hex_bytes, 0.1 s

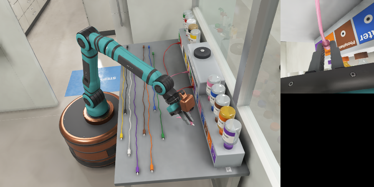R 140 930 775, 51 68 -52, 71 1 71, 13. Camera 1031, -8 68 73, 99 11 0

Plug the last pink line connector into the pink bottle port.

8538C37AD71E80372AFF7
